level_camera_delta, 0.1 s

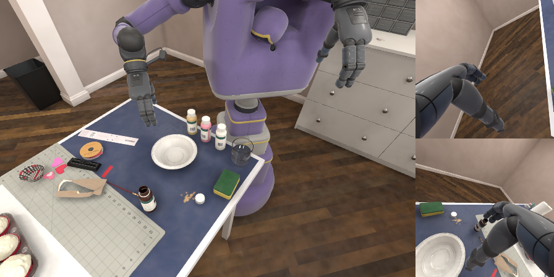R -166 422 518, 13 99 -1, 7 -2 -100, 83, tips 17 -11 104, 26 92 107, 7 92 107. L 276 238 442, 0 100 0, -16 0 99, 83, tips 17 11 104, 26 -92 107, 7 -92 107. Camera 689, 1 72 69, 100 -1 0

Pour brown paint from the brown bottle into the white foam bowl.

R479535457497512480500 L500500500500500500500
